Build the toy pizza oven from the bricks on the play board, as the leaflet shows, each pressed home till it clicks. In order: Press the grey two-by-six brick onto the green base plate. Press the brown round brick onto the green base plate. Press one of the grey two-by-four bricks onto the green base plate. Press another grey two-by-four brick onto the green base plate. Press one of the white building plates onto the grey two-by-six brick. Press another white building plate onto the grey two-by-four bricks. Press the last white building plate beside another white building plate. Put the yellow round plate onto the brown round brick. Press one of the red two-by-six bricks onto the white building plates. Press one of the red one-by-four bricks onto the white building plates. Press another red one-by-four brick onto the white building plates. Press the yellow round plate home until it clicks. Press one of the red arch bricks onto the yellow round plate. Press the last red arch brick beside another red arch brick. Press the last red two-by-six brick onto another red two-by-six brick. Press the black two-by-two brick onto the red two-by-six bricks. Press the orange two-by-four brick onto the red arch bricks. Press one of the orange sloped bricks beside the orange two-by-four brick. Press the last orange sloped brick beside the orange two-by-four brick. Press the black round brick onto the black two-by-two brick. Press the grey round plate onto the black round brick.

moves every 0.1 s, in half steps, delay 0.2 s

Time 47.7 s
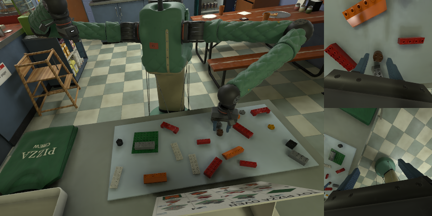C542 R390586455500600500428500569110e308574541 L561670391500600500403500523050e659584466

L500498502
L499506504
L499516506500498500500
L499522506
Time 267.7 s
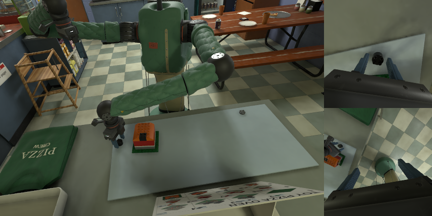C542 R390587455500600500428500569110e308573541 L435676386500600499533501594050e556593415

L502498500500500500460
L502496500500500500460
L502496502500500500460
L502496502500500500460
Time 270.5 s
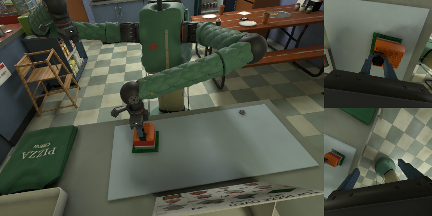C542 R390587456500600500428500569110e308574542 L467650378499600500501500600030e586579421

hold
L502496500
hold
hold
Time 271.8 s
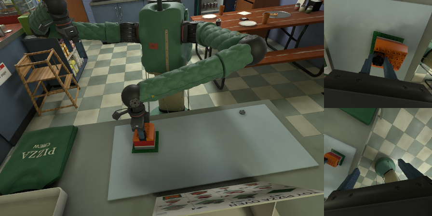C542 R390587455500600500428500569110e308574541 L468653378500600500501500600030e586580420

hold
L502508502
L502514502
L502518502
L502518502
hold
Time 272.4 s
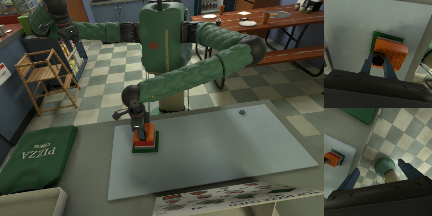C542 R390586456500600500428500569110e308574541 L468654378500600500501500600030e586581420

hold
L504508503
L504500503
L502498502
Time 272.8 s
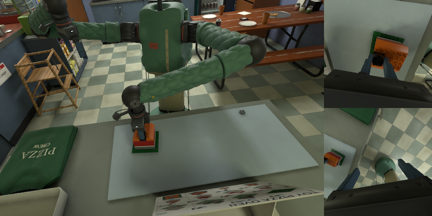C542 R390587456500600500428500569110e308574541 L468654378500600500501500600030e586581420

hold
hold
hold
L504498503500500500511
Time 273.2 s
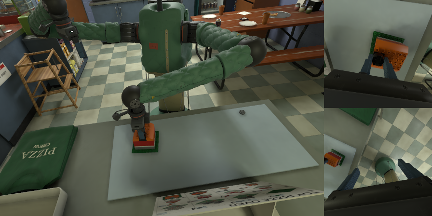C542 R390587455500600500428500569110e308574541 L468654378500600500501500600030e586581420

hold
hold
hold
hold
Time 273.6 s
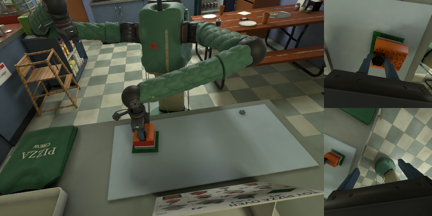C542 R390587455500600500428500569110e308574541 L468654378500600500501500600041e586581420

hold
L502476500500498500500
L507456503500494500500e494486501
L532448512500486500500e522476510
L561456524500480502500e552480518
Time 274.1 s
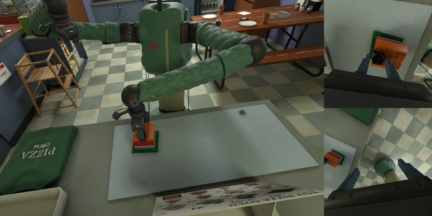C542 R390587455500600500428500569110e308574541 L468651378501600501500499600041e586581420

L588476531500476502500e575492524
L601492536500474500509
L607506537500474500500
L605508538502474500500
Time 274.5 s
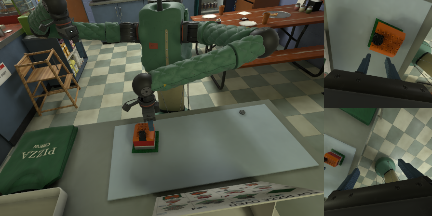C542 R390586456500600500428500569110e308574541 L481645383500600500485500599041e598575425

L604512540502474500500e588510541
L603512538500474500500
L605514538500472498500
L603516538502474498500
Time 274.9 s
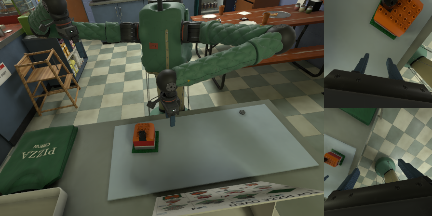C542 R390587455500600500428500569110e308574542 L503647390499600500467500594050e618577434

L605518538500474500500e579522554
L605518538500474500500e580520560
L603518538500474500500e577520564
L603518538500474500500
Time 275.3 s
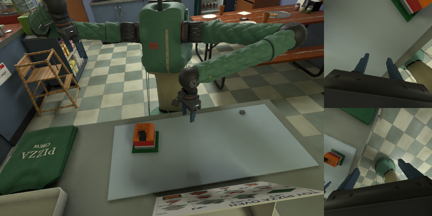C542 R390586455500600500428500569110e308574542 L524651398500600500449500586050e638580446

L603518538500472500500
L603520538502472500500
L601520538502474498500
L601520538500478498500e560524579
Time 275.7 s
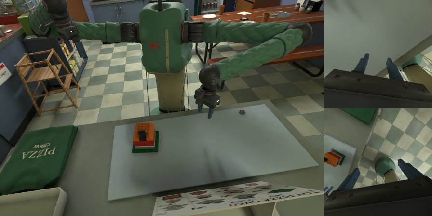C542 R390586456500600500428500569110e308574541 L546655406499600500433500574050e656585462

L603520538500484500500
L603520538
L602522540
L600522540
